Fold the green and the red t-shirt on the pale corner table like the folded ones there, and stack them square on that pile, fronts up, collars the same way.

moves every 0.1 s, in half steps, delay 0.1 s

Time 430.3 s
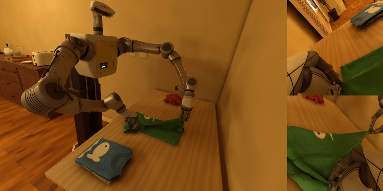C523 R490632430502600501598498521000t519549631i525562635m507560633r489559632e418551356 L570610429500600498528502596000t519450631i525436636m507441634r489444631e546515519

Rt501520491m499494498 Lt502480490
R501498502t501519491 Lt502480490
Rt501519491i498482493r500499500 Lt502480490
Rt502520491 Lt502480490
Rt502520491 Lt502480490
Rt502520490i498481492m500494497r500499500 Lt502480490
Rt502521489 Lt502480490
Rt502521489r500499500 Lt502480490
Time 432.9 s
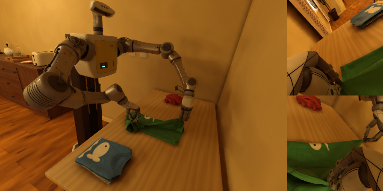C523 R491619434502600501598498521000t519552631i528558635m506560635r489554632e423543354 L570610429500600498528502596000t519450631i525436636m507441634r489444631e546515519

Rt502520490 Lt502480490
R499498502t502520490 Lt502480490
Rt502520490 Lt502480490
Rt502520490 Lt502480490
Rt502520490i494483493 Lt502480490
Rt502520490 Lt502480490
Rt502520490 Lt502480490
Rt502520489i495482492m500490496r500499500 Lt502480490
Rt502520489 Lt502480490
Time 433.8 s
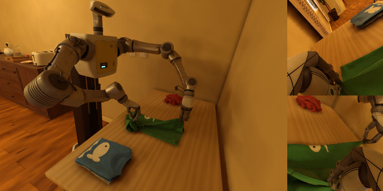C523 R491618434502600501598498521000t519552631i527558636m506560635r489553632e423543354 L570610429500600498528502596000t519450631i525436636m507441634r489444631e546515519

R498504501t502520489 Lt502480490
R497520497t502520489i493485493 Lt502480490
R496536493t502520489 Lt502480490
R493544489t502520490 Lt502480490
R493542489t502520490i492486494 Lt502480490
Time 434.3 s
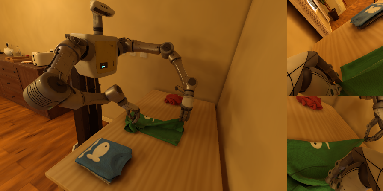C523 R491624432502600501598498521000t519553631i530555635m506560635r489553632e421547355 L570610429500600498528502596000t519450631i525436636m507441634r489444631e546515519

R493536491t502520490 Lt502480490
R494530493t502520489i492485493m500490495 Lt502480490
R496522493t502520489i493483492m500489495r500499500 Lt502480490
R496514495t502519490 Lt502480490
R495504497t500511494i498487494m500493496r500502500e502496499 Lt502480490
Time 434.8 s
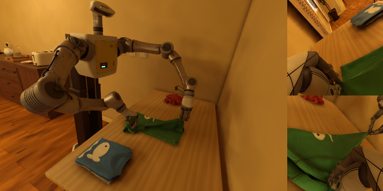C523 R490631430502600501598498521000t519553631i522561637m506559636r489552632e417550355 L570610429500600498528502596000t519450631i525436636m507441634r489444631e546515519

R493500498t499498500i501492496m500497498r500506500 Lt502480490
R494498500t497486503i503502499m500504500r500512501 Lt502480490
R494500500t498487504i500500499m500501500r500507500 Lt502480490
R492498500t497483504i500503500m500505500r500507499 Lt502480490
R490498501t499493501i500502500m500502500r500502499 Lt502480490
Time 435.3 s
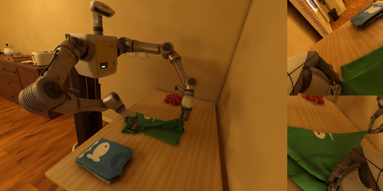C523 R488632429502600501598498521005t517540635i525561635m506561635r489562632e416550355 L570610429500600498528502596000t519450631i525436636m507441634r489444631e546515519

R490498503t499493500i500505500m500505500r500505500 Lt502480490
R492500502t500500499i500501500m500501500r500501500 Lt502480490
R492498502t500498500i500504500m500504500r500504500 Lt502480490
R492498502i500502500m500502500r500502500 Lt502480490
R494492500t499496500i500505500m500505500r500505500 Lt502480490
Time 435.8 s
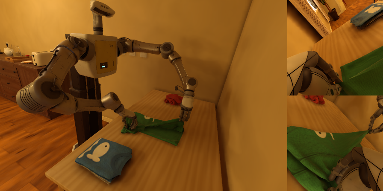C523 R486631429502600501598498521015t516535634i525566635m506567635r489567631e415550355 L570610429500600498528502596000t519450631i525436636m507441634r489444631e546515519

R494486500t500499500i500502500m500501500r500501500 Lt502480490
R494478500t499496500i500504500m500504500r500504500 Lt502480490
R496472499t500499500i500501500m500501500r500501500 Lt502480490
R495466497t499495500i500505500m500505500r500505500 Lt502480490
R496466499t499493500i500507500m500507500r500507500 Lt502480490
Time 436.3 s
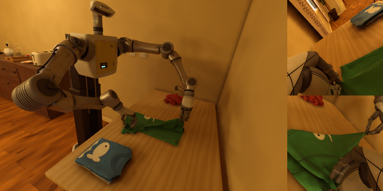C523 R485626428502600501598498521023t515531634i525570635m506571635r489571631e413546353 L570610429500600498528502596000t519450631i525436636m507441634r489444631e546515519

R496478501t498490500i500510500m500510500r500510500 Lt502480490
R499490502t498490500i500510500m500510500r500510500 Lt502480490
Lt502480490
Lt502480490
Lt502480490
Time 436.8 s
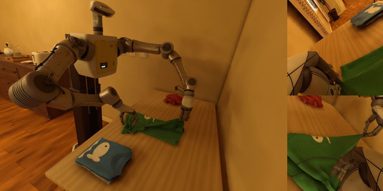C523 R485623428502600501598498521048t513519634i525583635m506583635r489584631e413544353 L570610429500600498528502596000t519450631i525436636m507441634r489444631e546515519

Lt502480490
R501500502500504500500t500502500i500498500m500498500r500498500 Lt502480490
R508502506499510502500 Lt502480490
R515504508499516504500t501504500m500498500r500498500e531514508 Lt502480490
R517504510499518504500t500504499r500497500e536516511 Lt502480490
R515506508499520504500t501510498i500496499m500498499r500496500e530520512 Lt502480490
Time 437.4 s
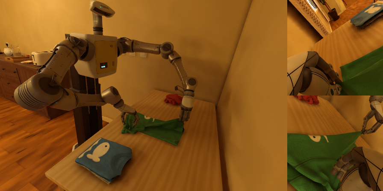C523 R487624429500600501599500512043t514522634i525581635m506581635r489581631e417547354 L570610429500600498528502596000t519450631i525436636m507441634r489444631e546515519

R511506509499520504500t500502500i500498500m500498500r500498500e528520513 Lt502480490
R508508508499520504500t500502500i500496500m500495500r500496500 Lt502480490
R507508509499520504500i500497501 Lt502480490
R505510505499516502500t500502500i500499500m500499500 Lt502480490
R504510505499510502500t501512498i500495499m500498499 Lt502480490
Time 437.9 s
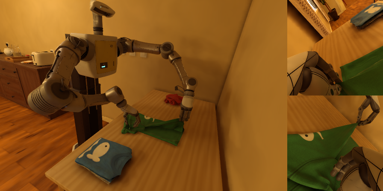C523 R490627430496600501600504494034t515526634i525576636m506576635r489576631e423552357 L570610429500600498528502596000t519450631i525436636m507441634r489444631e546515519

R501512504t500500501i500499500m500499500 Lt502480490
R499512504t500504499i500496500m500498500 Lt502480490
R499512504t499494501i500501501 Lt502480490
R499512502 Lt502480490
R499512502 Lt502480490
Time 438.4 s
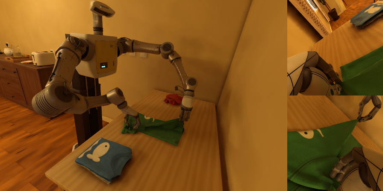C523 R490630431495600501600505493030t515528634i525574636m506575635r489576631e423555358 L570610429500600498528502596000t519450631i525436636m507441634r489444631e546515519

R499508502 Lt502480490
Lt502480490
Lt502480490
Lt502480490
Lt502480490
Lt502480490
Rt500501500i500498499r500499500 Lt502480490
Rt500503499i500497499r500496500 Lt502480490
R501498502t501510498i500494499m500498500r500493500 Lt502480490
R502498501t502519495i499490498m500495499 Lt502480490
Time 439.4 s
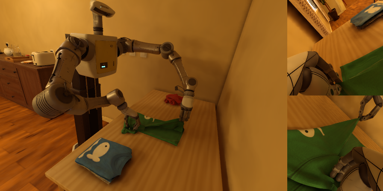C523 R490631431495600501600505493029t515528634i525572635m506575635r489574631e423556359 L570610429500600498528502596000t519450631i525436636m507441634r489444631e546515519

Rt503527491i498485496m500492498 Lt502480490
Rt502524491i498486495m500492497r500498500 Lt502480490
R501498502t500515494i499490497m500493498r500497500 Lt502480490
R502498501t499510496i499491497m500495499r500496500 Lt502480490
Rt500510496i499490497r500496500 Lt502480490
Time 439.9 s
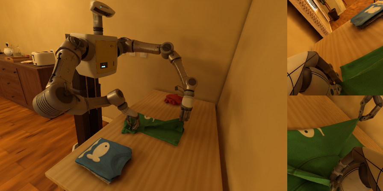C523 R490631431495600501600505493000t519551628i524562633m506564632r489567631e424556359 L570610429500600498528502596000t519450631i525436636m507441634r489444631e546515519

R502500501t500511496i499489497m500497500r500496500 Lt502480490
Rt500511495i499488496m500497500r500497500 Lt502480490
R503498503t500512495i499487496m500497500r500497500 Lt502480490
Rt500513494i499486495m500497500r500497500 Lt502480490
R502498501t500515494m500497500r500497500 Lt502480490
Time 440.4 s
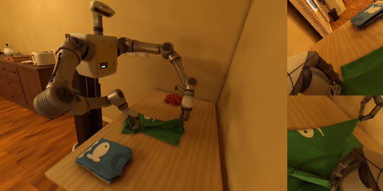C523 R491631431495600501600505493000t519550629i524561634m506560632r489562631e424556359 L570610429500600498528502596000t519450631i525436636m507441634r489444631e546515519

Rt501516493i498485494m500497499r500497500 Lt502480490
R502498501t501517492m500497499 Lt502480490
Rt501517492i498484494m500497499r500498500 Lt502480490
Rt501517492 Lt502480490
Rt501518491m500497499r500498500 Lt502480490
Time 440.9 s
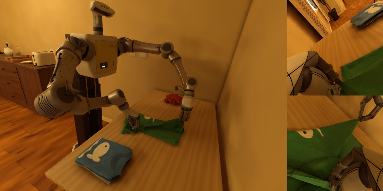C523 R492631431495600501600505493000t519551630i524560635m506557632r489558631e424556359 L570610429500600498528502596000t519450631i525436636m507441634r489444631e546515519

Rt501516492i497485494 Lt502480490
Rt501516492m500496499 Lt502480490
Rt501516492r500499500 Lt502480490
Rt501516492i497483493 Lt502480490
Rt501516492i497482493r500499500 Lt502480490
Rt501516492r500499500 Lt502480490
Rt501517492m499496499r500499500 Lt502480490
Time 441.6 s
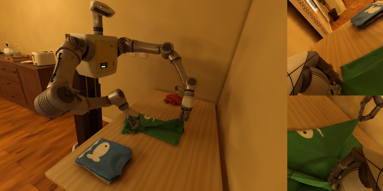C523 R492631431495600501600505493000t519553630i527559635m507556633r489555631e424556359 L570610429500600498528502596000t519450631i525436636m507441634r489444631e546515519

Rt501517491r500499500 Lt502480490
Rt501517491i495483492r500499500 Lt502480490
Rt501518491m500496498r500498500 Lt502480490
R501498502t501518491i494482492 Lt502480490
R499486504499494498500t501517491 Lt502480490
R498472507499490496500t501518491 Lt502480490
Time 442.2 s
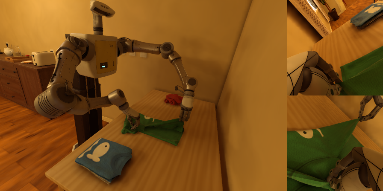C523 R492631431496600501600504494000t519554630i525560636m506554632r489553632e424555359 L570610429500600498528502596000t519450631i525436636m507441634r489444631e546515519

R498464507499488496500t501518491e503472489 Lt502480490
R500462508501488496500t501518491i497480491e508468490 Lt502480490
R501460512501486496500t501518490 Lt502480490
R502460516501486496500t501518490 Lt502480490
R504460515499482498500t501518491m500497499r500502500 Lt502480490
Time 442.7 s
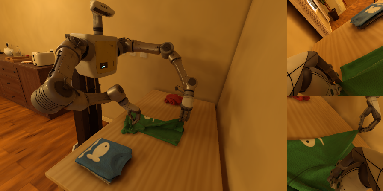C523 R493621433500600500600500506000t520555630i526560636m506553632r489553631e425549356 L570610429499600498528502596000t519450631i525436636m507441634r489444631e546515519

R507458519499478498500t501517491 Lt502480490
R509458525500476500500t501517491 Lt502480490
R510458530500476500500t500512494i496484493m500499499 Lt502480490
R513456534500476500500t501503498i497489496m500501500 Lt502480490
R512466528500482500500t499494501i498494499m500503502 Lt502480490
